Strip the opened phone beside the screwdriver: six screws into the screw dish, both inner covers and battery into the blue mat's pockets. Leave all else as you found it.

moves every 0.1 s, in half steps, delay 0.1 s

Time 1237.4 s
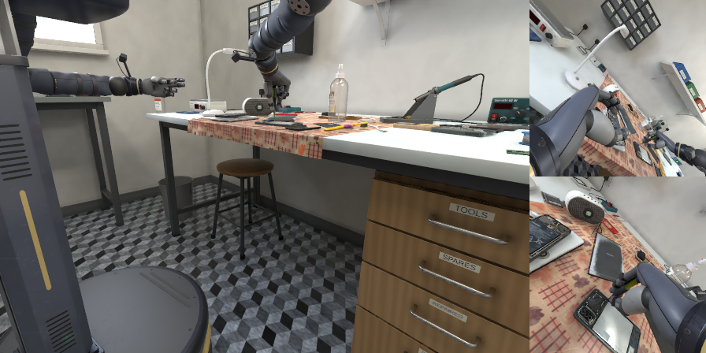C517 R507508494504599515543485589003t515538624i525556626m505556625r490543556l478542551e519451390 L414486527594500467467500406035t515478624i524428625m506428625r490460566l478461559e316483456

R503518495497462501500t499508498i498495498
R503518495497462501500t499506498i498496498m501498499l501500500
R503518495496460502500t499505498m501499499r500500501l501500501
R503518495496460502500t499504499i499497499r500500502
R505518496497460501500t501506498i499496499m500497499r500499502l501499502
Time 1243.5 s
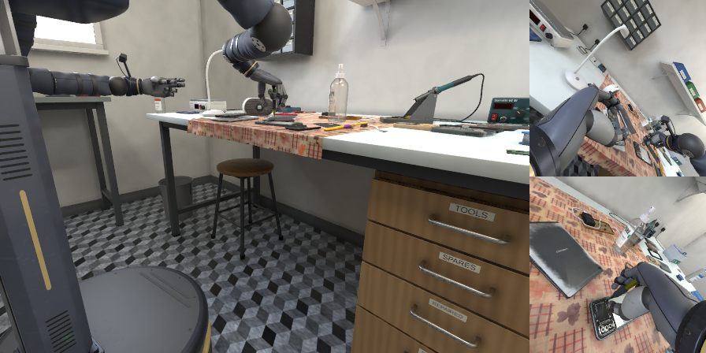C517 R506508495515599506598484513022t515528624i524566625m506566625r490540566l479539560e502464412 L414486527594500467467500406035t515478624i524428625m506428625r490460566l478461559e316483456

hold
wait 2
R502518497497484501500
R502518494497470501500
R503516492499464502500
R502516494499464502500e529488462
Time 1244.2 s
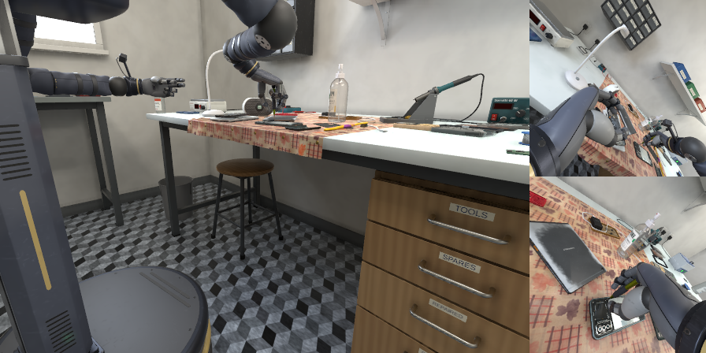C517 R506508495515599508595484528022t515528624i524566625m506566625r490540566l479539560e504463409 L414486528594500467467500406035t515478624i524428625m506428625r490460566l478461559e316483455

R500518496499464502500
R502516497496466502500
R500516496496478502500
hold
R501518498499498502500
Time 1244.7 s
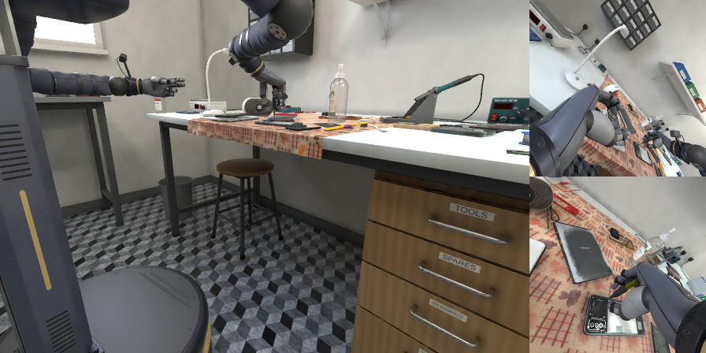C517 R506508494512599511584484552022t515528624i524566625m506566625r490540566l479539560e511460401 L414486527594500467467500406035t515478624i524428625m506428625r490460566l478461559e316483456

hold
hold
hold
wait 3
R500516496497484501500
R503516495497466501500
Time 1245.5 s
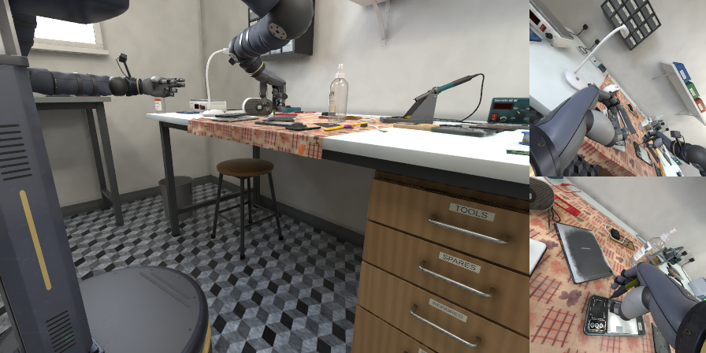C517 R506508495511599512583484553022t515528624i524566625m506566625r490540566l479539560e511460401 L414486528594500467467500406035t515478624i524428625m506428625r490460566l478461559e316483456

R503518495499460502500
R503518495499460502500
R503516495497460501500e522474469
R503516495497462501500
R502516497499478502500
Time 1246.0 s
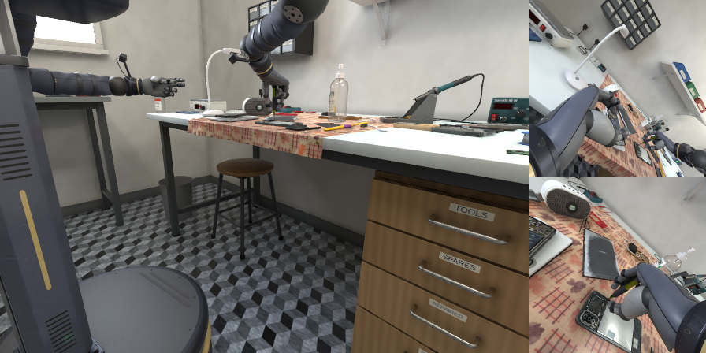C517 R507508494507599515558484580022t515528624i524566625m506566625r490540566l479539560e517454393 L414486527594500467467500406035t515478624i524428625m506428625r490460566l478461559e316483456

R500516496499492502500
hold
hold
hold
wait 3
R501518498496484502500
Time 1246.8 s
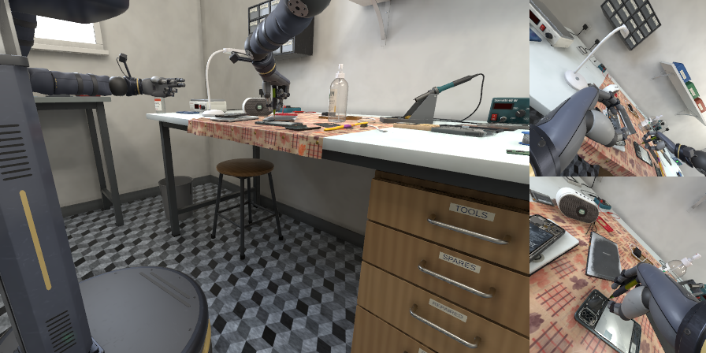C517 R507508494506599516552483584022t515528624i524566625m506566625r490540566l479539560e518452390 L414486528594500467467500406035t515478624i524428625m506428625r490460566l478461559e316483455

R502518497496468502500
R505516496497462501500
R505518496497460501500
R503518495497460501500
R503518495497462501500
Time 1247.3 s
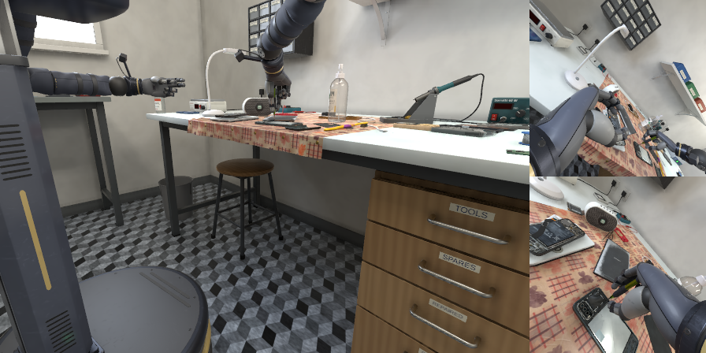C517 R507508494501599516524484596022t515528624i524566625m506566625r490540566l479539560e521447388 L414486527594500467467500406035t515478624i524428625m506428625r490460566l478461559e316483455

R505518496499476502500
hold
hold
hold
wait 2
R502518497496484500500e507478512
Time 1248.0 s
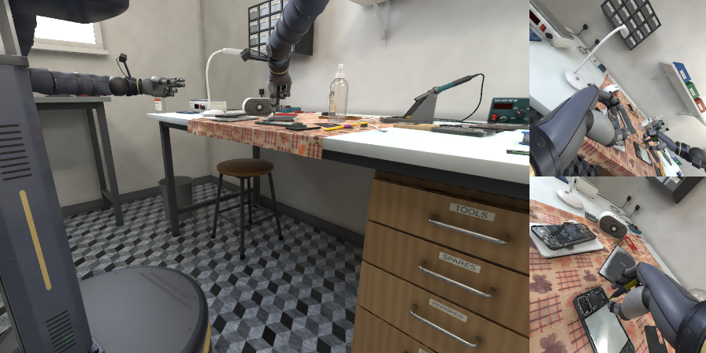C517 R507508494498599517510484598022t515528624i524566625m506566625r490540566l479539560e523442387 L414486528594500467467500406035t515478624i524428625m506428625r490460566l478461559e316483455

R502518497496468500500e514454523
R505518496497464501500e513452525
R505518496497466501500e507464526
R505518496497468501500e501488517
R504518498497468501500e495516508
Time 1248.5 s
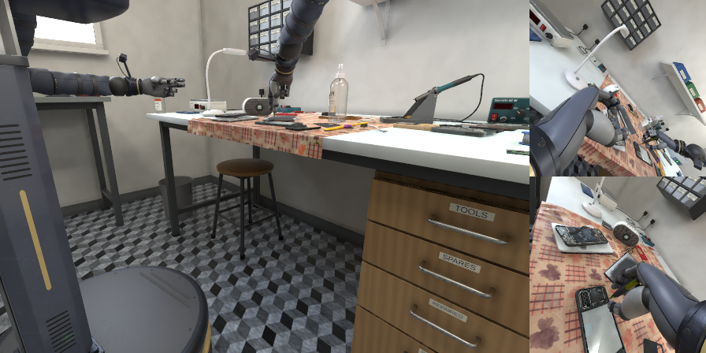C517 R507508494495599515486484598022t515528624i524566625m506566625r490540566l479539560e526432392 L414486528594500467467500406035t515478624i524428625m506428625r490460566l478461559e316483455

R502518497497470501500
R500518496497482501500
hold
R499518497497498501500
hold
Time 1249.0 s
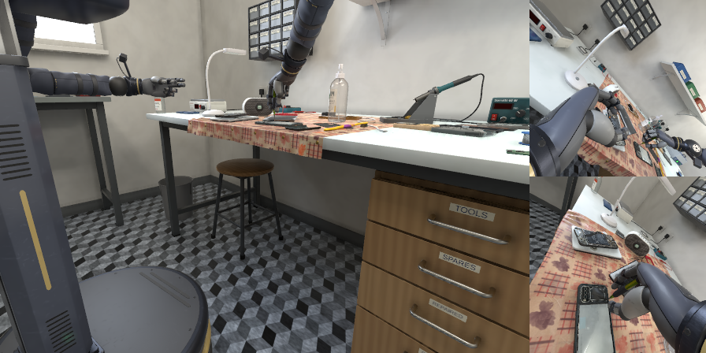C517 R508508494492599514467484593022t515528624i524566625m506566625r490540566l479539560e525435393 L414486528594500467467500406035t515478624i524428625m506428625r490460566l478461559e316483456

hold
hold
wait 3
R500518496497484501500
R502518497498466499500
R501518498498460499500
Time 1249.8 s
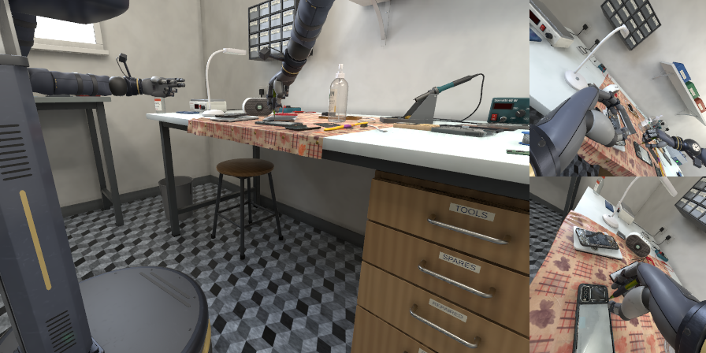C517 R507508494491599513462484591022t515528624i524566625m506566625r490540566l479539560e525436393 L414486527594500467467500406035t515478624i524428625m506428625r490460566l478461559e316483456

R501518498497460501500
R501516498497458501500
R501516498497462501500
R501516498497476501500
hold
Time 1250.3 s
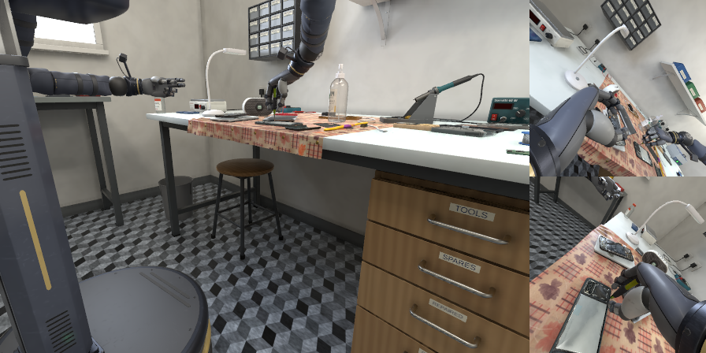C517 R508508494487599510432484571022t515528624i524566625m506566625r490540566l479539560e521442401 L414486528594500467467500406035t515478624i524428625m506428625r490460566l478461559e316483456

hold
hold
hold
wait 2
R499516497498502499500
R499518497498520499500e506496483
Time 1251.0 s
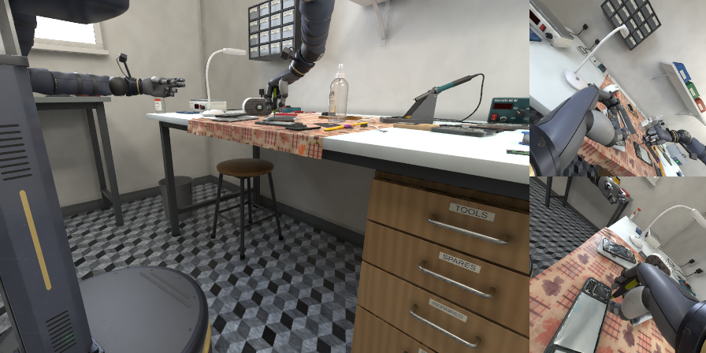C517 R508508494487599509429484569022t515528624i524566625m506566625r490540566l479539560e521442402 L414486528594500467467500406035t515478624i524428625m506428625r490460566l478461559e316483456

R499518494497538501500e513490465
R500518493498548499500e515486458
R499518494498554499500e517474463
R498518496497554501500e517456485
R498518496499544502500e513454501
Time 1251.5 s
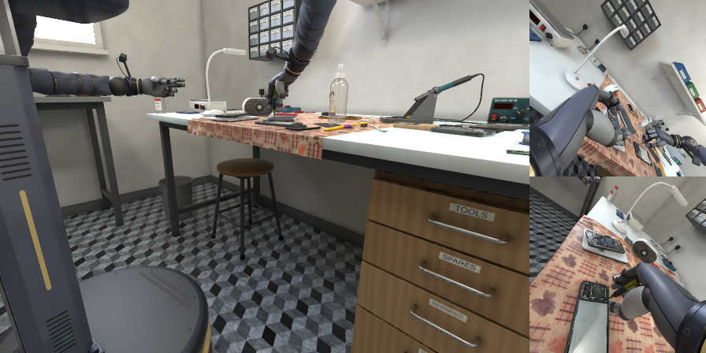C517 R508508494491599513457485589022t515528624i524566625m506566625r490540566l479539560e524437394 L414486527594500467467500406035t515478624i524428625m506428625r490460566l478461559e316483455

R499518494499534502500e508466505
R497518493497528501500e503490499
R494518494497528501500e497522491
R496518495497528501500e491548477
R498518496497534501500e485564471
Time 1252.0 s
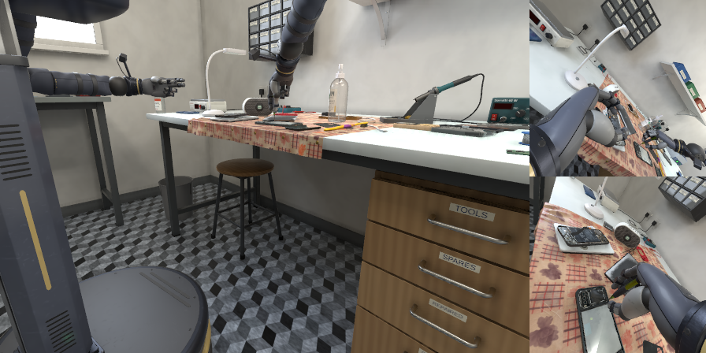C517 R507508494495599515489484598022t515528624i524566625m506566625r490540566l479539560e526430392 L414486528594500467467500406035t515478624i524428625m506428625r490460566l478461559e316483456

R499518497497548501500
R501518498498560499500
R500518500498570499500
R498518499498580499500
R497518501499584502500
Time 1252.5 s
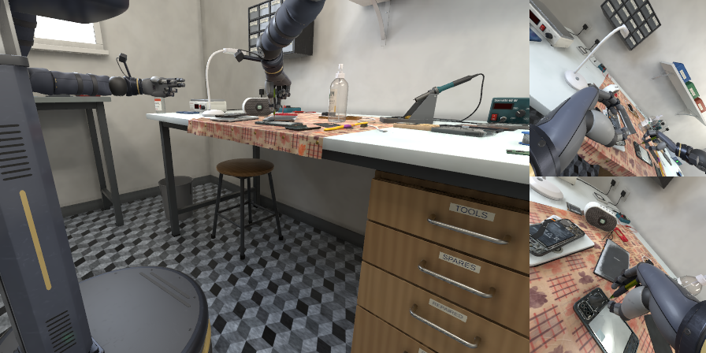C517 R507508494503599516535484592022t515528624i524566625m506566625r490540566l479539560e521448388 L414486527594500467467500406035t515478624i524428625m506428625r490460566l478461559e316483455

R497518501499584502500
R499518502497584501500
R498518503497584501500e442542579
R496518502497572501500e446528572
R497516501496556500500
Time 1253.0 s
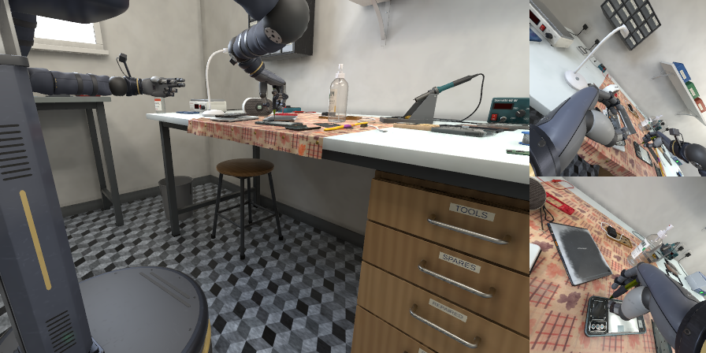C517 R506508495512599511590484540022t515528624i524566625m506566625r490540566l479539560e508462404 L414486527594500467467500406035t515478624i524428625m506428625r490460566l478461559e316483456

R499516497496534500500
R501518498497514501500
hold
hold
hold
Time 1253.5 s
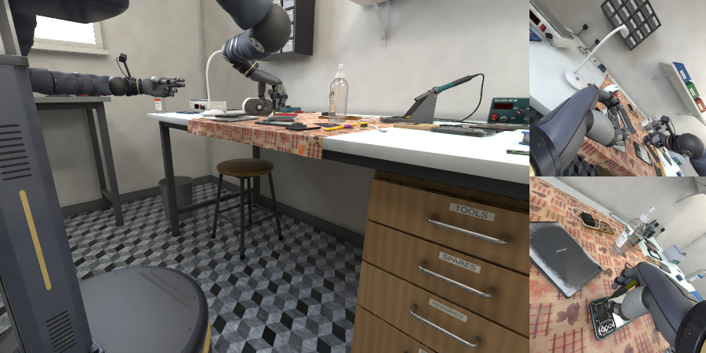C517 R506508495515599506598484514022t515528624i524566625m506566625r490540566l479539560e501464412 L414486527594500467467500406035t515478624i524428625m506428625r490460566l478461559e316483455

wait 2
Rt500505500i500495500m501495500
hold
Rt500505500i500495500m500495500
Rt500505500i500494500m500495500
Rt500505500i500495500m500495500
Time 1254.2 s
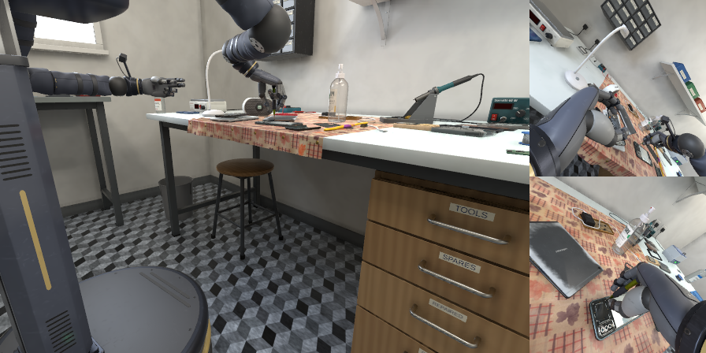C517 R506508495515599506598484514012t515533625i524560626m506560625r490540566l479539560e501464412 L414486527594500467467500406035t515478624i524428625m506428625r490460566l478461559e316483455

Rt500501500i500499500m500499500
Rt500505498i499497499m500498499r500500499l500500499
R499516497t501511496i498494498m499495497r500500497l501500497
Rt501516494i498492497m499492496
Rr500500497l501501497
R501512498i498491497r500500497l501500497
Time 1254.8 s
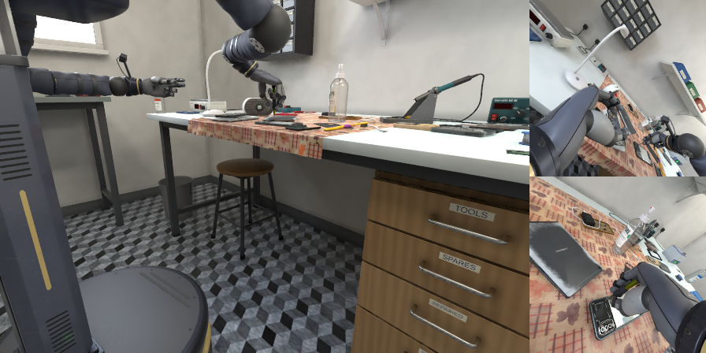C517 R506508495515599506598484514004t515538624i523557625m506556624r490540563l479539557e501464412 L414486528594500467467500406035t515478624i524428625m506428625r490460566l478461559e316483455

R500504500
R502498501r500500497l500500498
R502496501i499490496r500501497l500500498
R500494500t501512496i499492497m500496499l500501498
R498494496r500501498l500501498
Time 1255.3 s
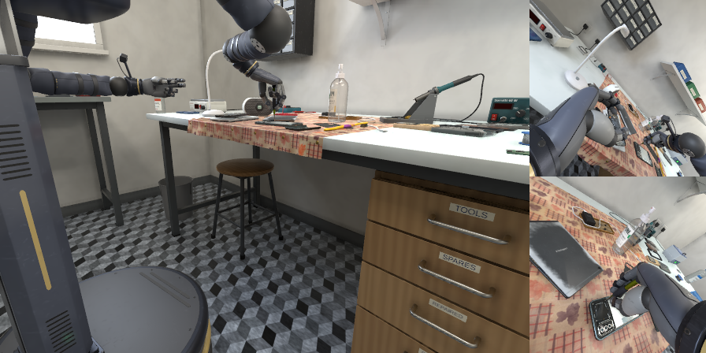C517 R506508495515599505598485514003t515538624i524557625m506556624r490540559l479539553e501464413 L415486528594500467467500406035t515478624i524428625m506428625r490460566l478461559e316483455

Rt501510497i498494498m500497499r500501498
Rl500501499
Rr500501499
Rr499501499l500501499
hold
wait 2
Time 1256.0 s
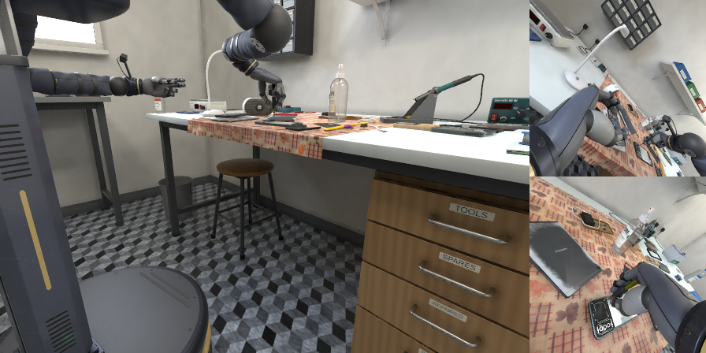C517 R506507495515599505598485514004t515538624i523557626m506556625r490542556l478541551e502464412 L415486528594500467467500406035t515478624i524428625m506428625r490460566l478461559e316483455

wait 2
R500500500500486500500
R501500498500470500500
R501500498500464500500
R501500498500464500500
R501500498500466500500e529484466
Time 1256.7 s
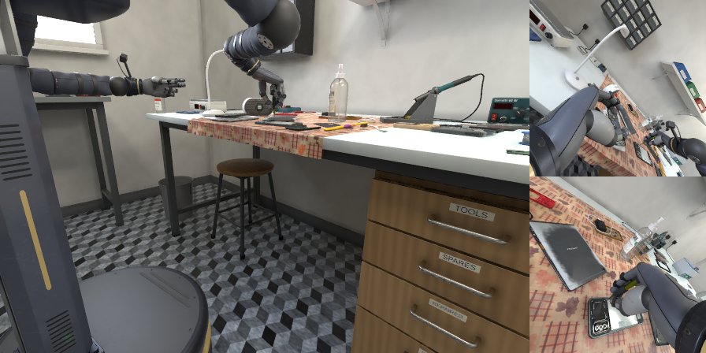C517 R506507495513599508593485534004t515538624i523557626m506556625r490542556l478541551e505463407 L415486528594500467467500406035t515478624i524428625m506428625r490460566l478461559e316483455

R501500498500466500500
R503498499502464501500
R501500498502464501500
R501500498500466500500t500511496i499493497r500501499
R503500499499466502500
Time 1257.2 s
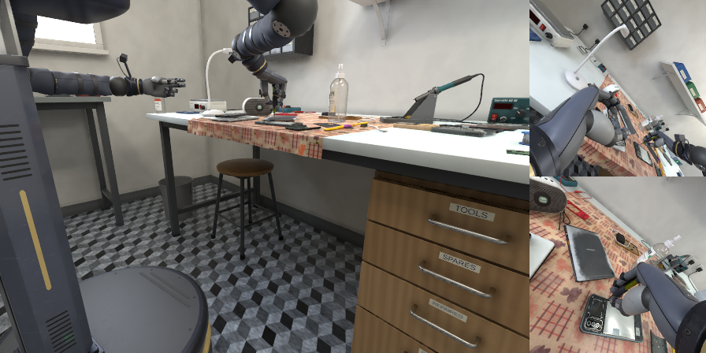C517 R506507494510599512576485563004t515538624i523557626m506556625r490542556l478541551e512459398 L415486528594500467467500406035t515478624i524428625m506428625r490460566l478461559e316483456

R502500501500466500500e522476474
R503500499500466500500t501511496i498493497
R503500499502472501500
R501502498502480501500t501512496i498492497m500496498
R500502500500488500500
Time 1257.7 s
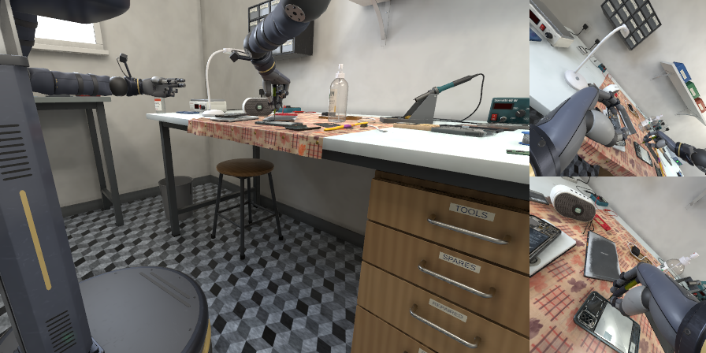C517 R507507495506599515554485583004t514538624i523557625m506556625r490543556l478541551e517453391 L415486528594500467467500406035t515478624i524428625m506428625r490460566l478461559e316483455

hold
hold
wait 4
R498500499
hold
hold
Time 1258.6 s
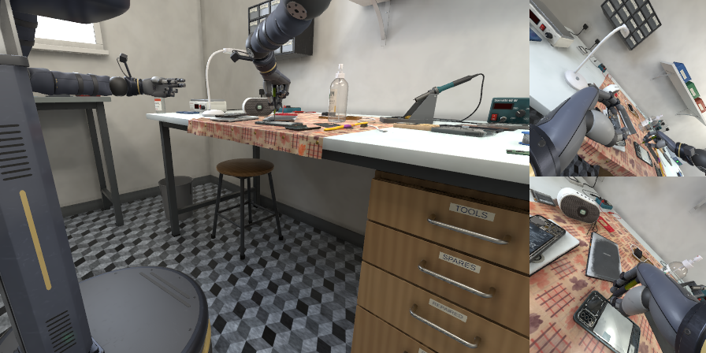C517 R507508495505599515551485584004t514538624i524557625m506556625r490543556l478541551e518453390 L415486528594500467467500406035t515478624i524428625m506428625r490460566l478461559e316483455

hold
R498502499
R498504499
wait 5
R500502500
hold
hold
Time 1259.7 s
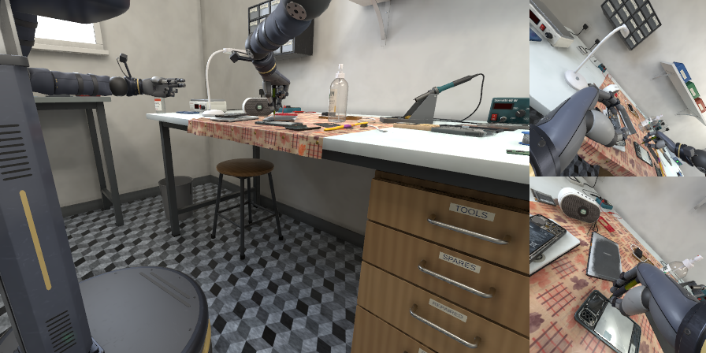C517 R506508494506599515551485584003t514538624i523557625m506556625r490543556l478541551e518453390 L415486528594500467467500406035t515478624i524428625m506428625r490460566l478461559e316483455

Rt502514495i498491497m500495498
hold
hold
R500504500
hold
R500504500499500502500
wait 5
R501502498
R501500498
hold
R502500501
Rt501509497i499493497m500497499
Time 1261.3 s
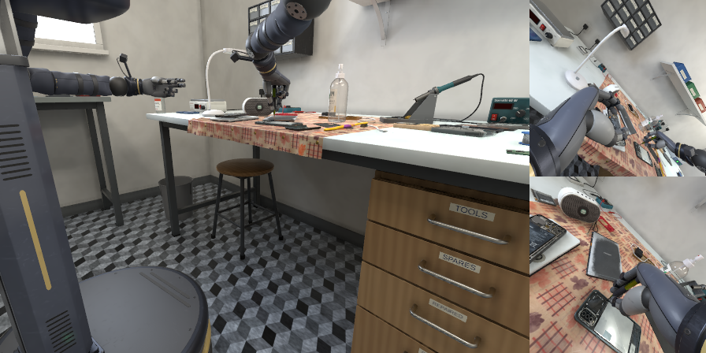C517 R507508494505599514551485585003t515538624i523557625m506556625r490543556l478541551e518453390 L415486528594500467467500406035t515478624i524428625m506428625r490460566l478461559e316483455

hold
hold
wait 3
R503500499
hold
hold
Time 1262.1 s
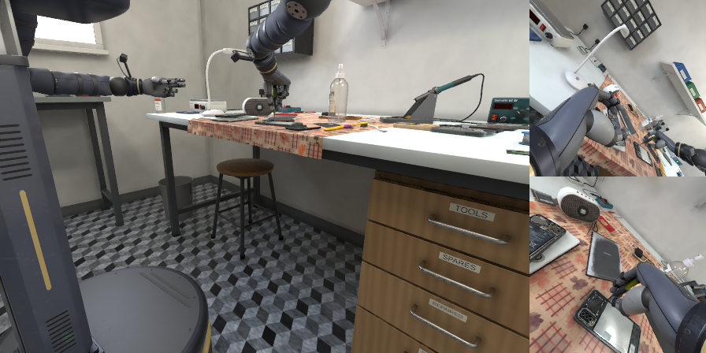C517 R507508494505599514551485585004t515538624i524557625m506556625r490543556l478541551e518453390 L415486528594500467467500406035t515478624i524428625m506428625r490460566l478461559e316483455

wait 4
R499498502
hold
hold
R500500500
hold
hold
R499510497
R500520496
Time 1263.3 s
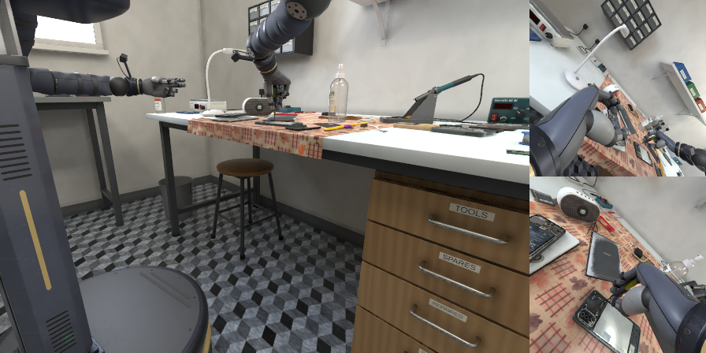C517 R507508495505599514551485584004t515538624i524557625m506556625r490543556l478541551e518453390 L415486528594500467467500406035t515478624i524428625m506428625r490460566l478461559e316483455

Rt502510496i498493497m500497498
R500518496t502512496i498492497m500496498
Rt502513495i498491496m500495497
Rt502514495
Ri498491497
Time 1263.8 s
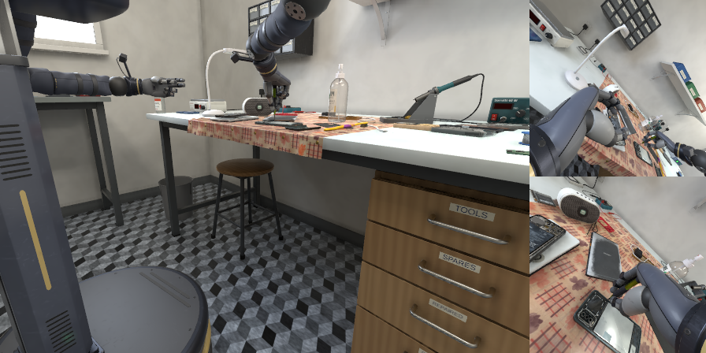C517 R507508494505599515551484584003t515538624i524556625m506556624r490543556l478541551e517453390 L414486528594500467467500406035t515478624i524428625m506428625r490460566l478461559e316483455

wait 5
R501508498
R500500500
R500500500
R500500500
Rt502512496
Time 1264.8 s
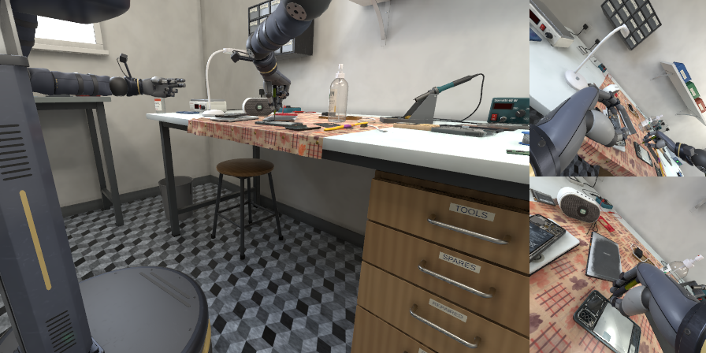C517 R507508495505599514551485585003t515538624i524556625m506556624r490543556l478541551e518453390 L415486528594500467467500406035t515478624i524428625m506428625r490460566l478461559e316483455

Rt502509497i498493497m501497499
hold
hold
Rm500497499
hold
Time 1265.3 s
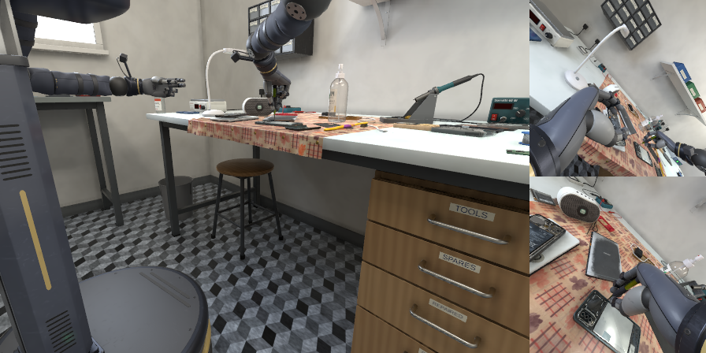C517 R507508495505599514551485585004t515537624i524557625m507556625r490543556l478541551e518453390 L415486528594500467467500406035t515478624i524428625m506428625r490460566l478461559e316483455

hold
hold
R498498499
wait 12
R503500499
hold
hold
hold
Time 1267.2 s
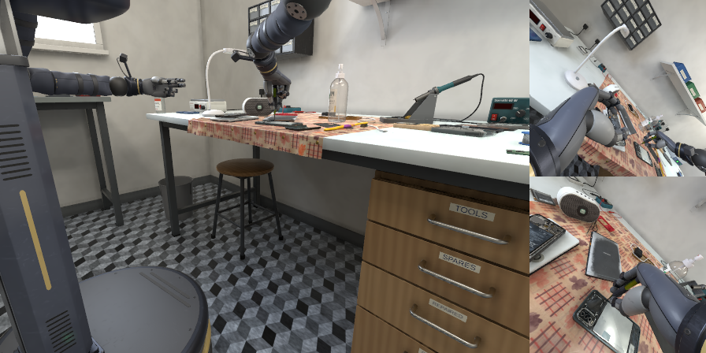C517 R507508494505599514551485585004t515537624i524557625m507556625r490543556l478541551e518453390 L415486528594500467467500406035t515478624i524428625m506428625r490460566l478461559e316483455

hold
hold
hold
hold
R497498501
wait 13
R501502498
hold
hold
hold
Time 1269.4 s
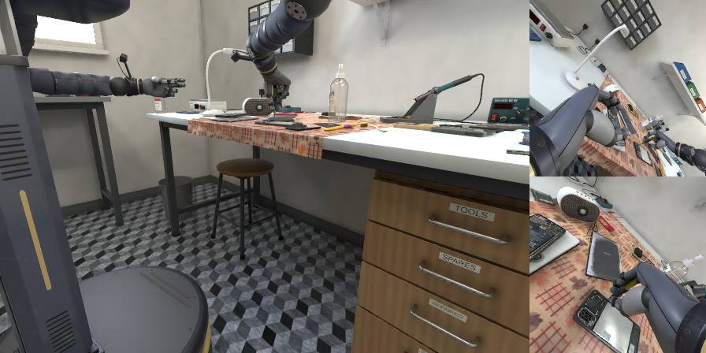C517 R507508494505599514551485585004t515537624i524557625m507556625r490543556l478541551e518453390 L415486528594500467467500406035t515478624i524428625m506428625r490460566l478461559e316483455

hold
hold
R499498502
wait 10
Rm499496498
hold
hold
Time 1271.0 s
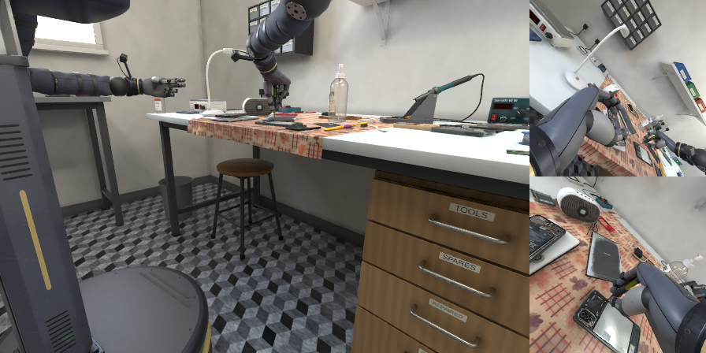C517 R507508495505599514551485585004t515537624i524557625m506556625r490543556l478541551e518453390 L415486528594500467467500406035t515478624i524428625m506428625r490460566l478461559e316483455

hold
hold
hold
R501500498
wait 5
R499510497
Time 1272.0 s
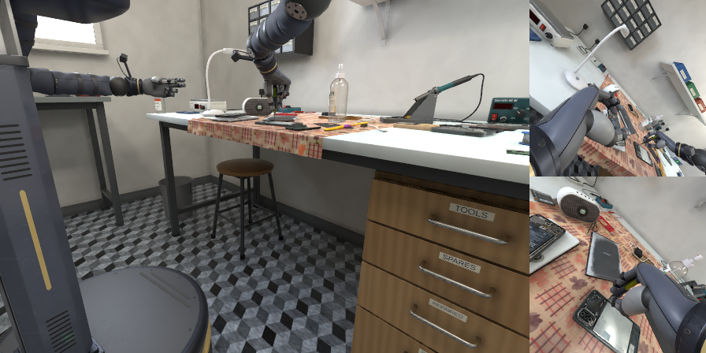C517 R507508494505599514551485585004t515537624i524557625m506556625r490543556l478541551e518453390 L415486528594500467467500406035t515478624i524428625m506428625r490460566l478461559e316483455

R500518496
R500518496
Rt502512496i498492497m500496498
Rt502513496i498491497m500495498
Rt502514495i498490496m500495497
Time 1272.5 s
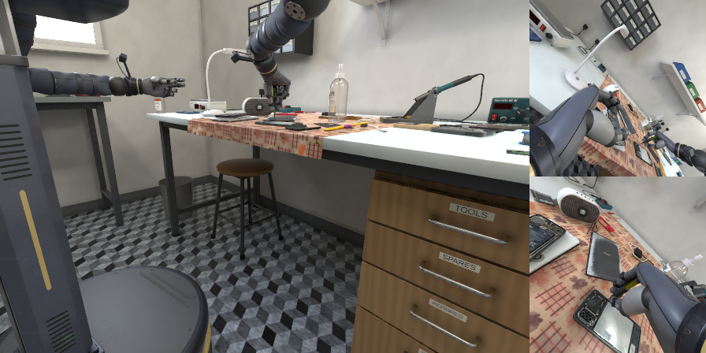C517 R507508494505599515551484584003t515538624i524557625m506556624r490543556l478541551e517453390 L414486527594500467467500406035t515478624i524428625m506428625r490460566l478461559e316483455

hold
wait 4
R501508498
R500500500
R501500503
R499500502e504494505
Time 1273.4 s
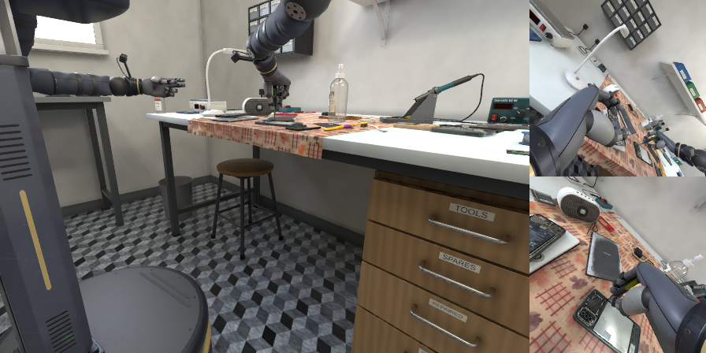C517 R507508494505599515551485584003t515538624i524556625m506556624r490543556l478541551e518453390 L415486528594500467467500406035t515478624i524428625m506428625r490460566l478461559e316483455

Rt501512496i498491497m500496499
Rt501509497i498493497m501497499
hold
hold
hold
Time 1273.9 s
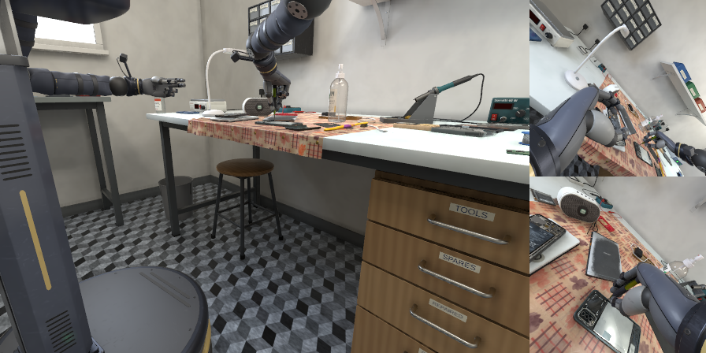C517 R507508494505599514551485584004t515537624i523557625m506556625r490543556l478541551e518453390 L415486528594500467467500406035t515478624i524428625m506428625r490460566l478461559e316483456

hold
R499500502
R499498502
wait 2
Rt501511496i499492497
hold
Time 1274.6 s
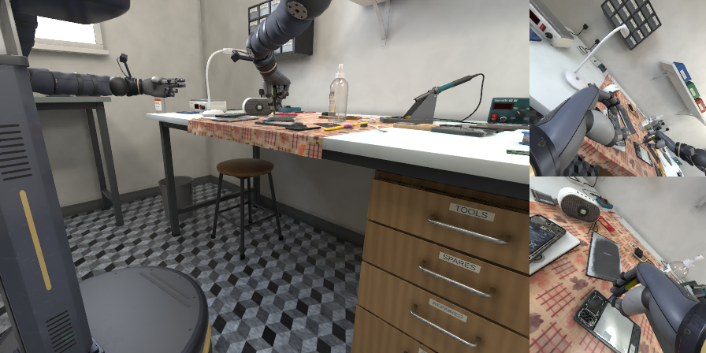C517 R507508495505599514551485585004t515537624i523557625m507556625r490543556l478541551e518453391 L415486528594500467467500406035t515478624i524428625m506428625r490460566l478461559e316483456

Rt501512496i498491497m499496498
hold
hold
Rt501509497i498493497m500497498
hold
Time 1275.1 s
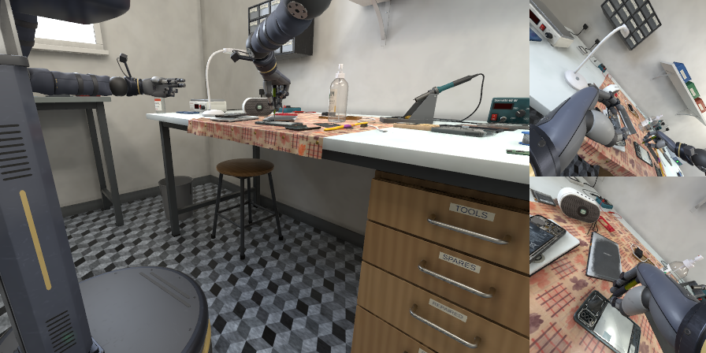C517 R507508495505599514551485585004t515538624i524556625m506556625r490543556l478541551e518453391 L415486528594500467467500406035t515478624i524428625m506428625r490460566l478461559e316483456

hold
R501500498
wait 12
R497498501
hold
hold
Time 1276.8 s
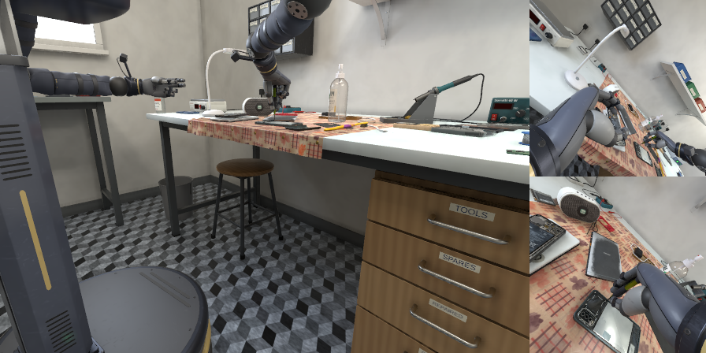C517 R507508494505599514551485585004t515537624i523557625m506556624r490543556l478541551e518453390 L415486528594500467467500406035t515478624i524428625m506428625r490460566l478461559e316483456

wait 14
R500500500
hold
hold
R500500500
hold
hold
R501510498
R500520496m500498499
R500518496t501510496i499492497
Rt502512496m500497499
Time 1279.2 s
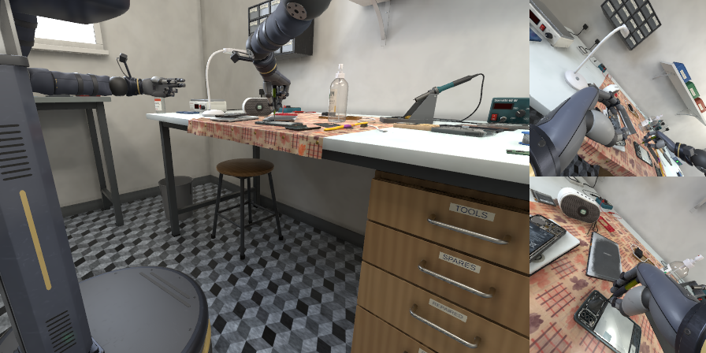C517 R507508495505599515551484584004t514537624i523557625m506556624r490543556l478541551e518453390 L414486528594500467467500406035t515478624i524428625m506428625r490460566l478461559e316483456

Rt502513496i498491497m500495499
Rt502514495i498490496m500495498
hold
hold
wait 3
R501508498
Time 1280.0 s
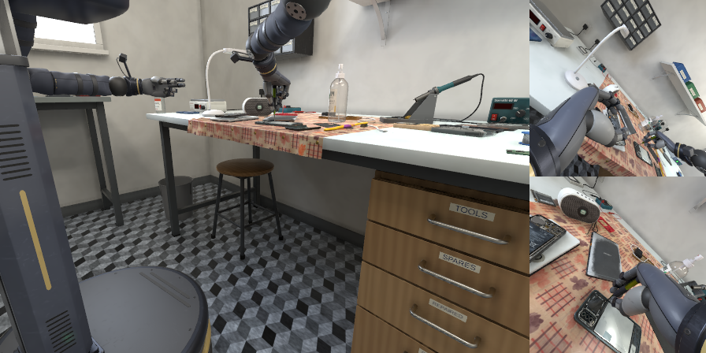C517 R507508494505599515551484584003t515538624i524556625m506556624r490543556l478541551e518453390 L414486527594500467467500406035t515478624i524428625m506428625r490460566l478461559e316483456

R500500500
hold
R500500500
Rt502512496i498492497m500496499
Rt502511497m500497499
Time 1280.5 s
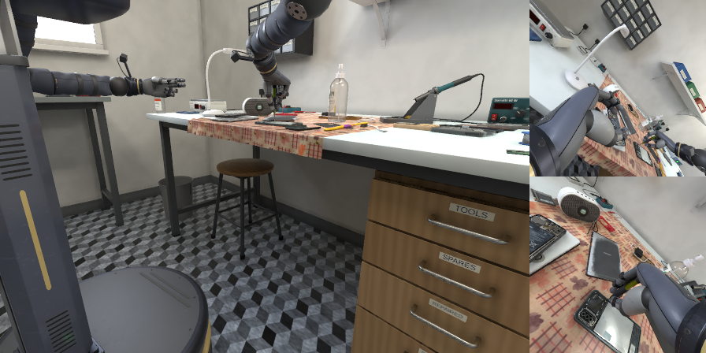C517 R507508494505599514551485585003t515538624i524556625m506556625r490543556l478541551e518453390 L415486528594500467467500406035t515478624i524428625m506428625r490460566l478461559e316483456

Rt502509497i498493498
hold
hold
Rt501511497i498492497
hold
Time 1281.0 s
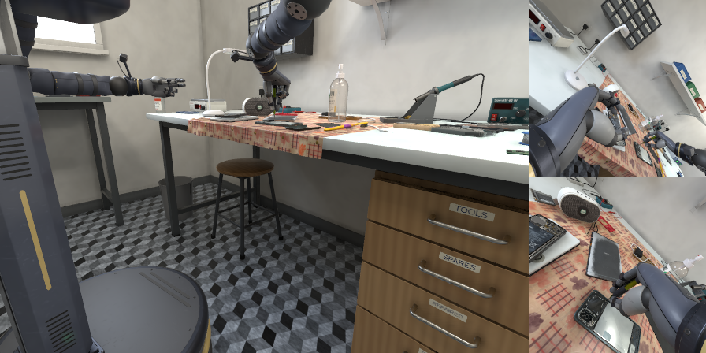C517 R507508494505599514551485585003t515537624i524556625m506556625r490543556l478541551e518453390 L415486528594500467467500406035t515478624i524428625m506428625r490460566l478461559e316483456

R500500500
hold
Rt502509497i498493497
Rt501508497m501498499
Rt501507498i498494498
hold
Rt501508498
